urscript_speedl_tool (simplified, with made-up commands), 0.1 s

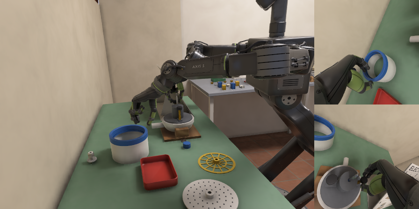R 68 309 1010, 0 100 -1, -94 0 35, 23, tips 15 27 124, 24 65 126, 6 66 125, -10 40 66, -21 39 60. L -76 303 745, -17 97 -19, 90 7 -43, 35, tips 15 -22 124, 24 -72 125, 6 -71 126, -10 -40 66, -22 -39 60. Base. Camera 457, -2 31 95, 100 7 0

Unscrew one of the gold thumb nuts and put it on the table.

right: speedl(in_tool([0.004, -0.004, 0.010, 0.00, -0.04, 1.24]), a=5)
right: rq_move(214)
right: set_thumb([0.000, 0.000, 0.000])
right: set_index([0.000, -0.027, 0.000])
right: set_middle([0.000, -0.020, 0.000])
right: set_ring([0.000, 0.000, 0.000])
right: set_little([0.000, 0.000, 0.000])
left: speedl(in_tool([-0.004, 0.001, 0.003, 0.00, 0.00, 0.00]), a=5)
left: rq_move(162)
left: set_thumb([0.000, 0.000, 0.000])
left: set_index([0.000, 0.000, 0.000])
left: set_middle([0.000, 0.000, 0.000])
left: set_ring([0.000, 0.000, 0.000])
left: set_little([0.000, 0.000, 0.000])
set_base([0.000, 0.000, 0.00])
